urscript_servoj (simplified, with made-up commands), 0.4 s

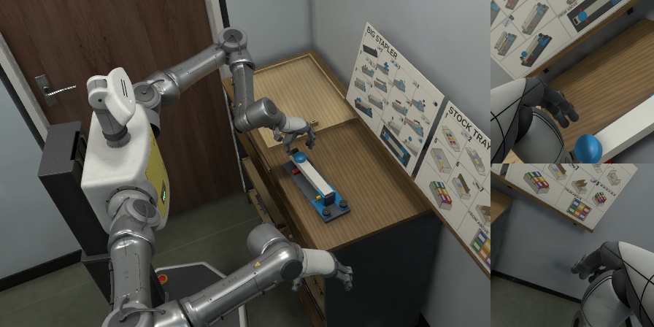R joints 50 104 -42 111 -90 58 -150, 532 -422 253, 0 0 -100, 100 -1 0, 104, tips 9 -10 133, 25 112 135, 7 113 135, -11 113 131. L joints 75 58 -81 136 47 -96 115, 566 162 125, 0 0 -100, -93 -36 0, 55, tips 13 -15 134, 26 -87 135, 7 -87 135, -11 -44 72. Torso joints 709. Base. Camera 442 -1109 1428, -3 69 -72, 99 -9 -13
right: servoj([0.8791, 1.8204, -0.7284, 1.9405, -1.5780, 1.0204, -2.6190])
right: rq_move(0)
right: set_thumb([0.009, -0.010, 0.133])
right: set_index([0.025, 0.112, 0.135])
right: set_middle([0.007, 0.113, 0.135])
right: set_ring([-0.011, 0.113, 0.131])
left: servoj([1.3019, 1.0160, -1.4094, 2.3722, 0.8154, -1.6793, 2.0146])
left: rq_move(119)
left: set_thumb([0.013, -0.015, 0.134])
left: set_index([0.026, -0.087, 0.135])
left: set_middle([0.007, -0.087, 0.135])
left: set_ring([-0.011, -0.044, 0.072])
set_torso([0.709])
set_base([0.000, 0.000, 0.0000])

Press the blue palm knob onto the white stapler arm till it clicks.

right: servoj([0.8758, 1.8202, -0.7306, 1.9422, -1.5811, 1.0155, -2.6170])
left: servoj([1.2562, 0.9949, -1.4603, 2.3508, 0.7340, -1.6543, 2.0324])
left: rq_move(117)
left: set_thumb([0.012, -0.015, 0.134])
left: set_index([0.026, -0.087, 0.136])
left: set_ring([-0.011, -0.044, 0.071])
set_torso([0.711])
set_base([0.000, 0.000, -0.0002])
